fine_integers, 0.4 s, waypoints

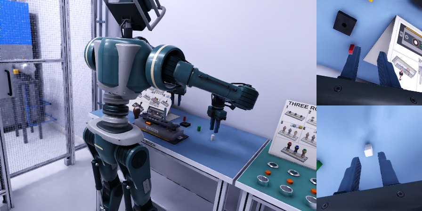R 427 -285 68, 0 0 -100, -48 -88 0, 30. L 446 -2 142, 21 7 -98, -29 96 1, 30. Base. Camera -655 -759 540, 74 60 -30, 65 -76 8
42734,-28547,6754,30415,-7832,-20,3044,44555,-215,14224,-4303,28886,572,2979,0,0,0

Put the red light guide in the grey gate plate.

42721,-28511,6769,30395,-7853,13,3044,53967,-1129,13495,-10933,26493,1669,2979,3,1,0
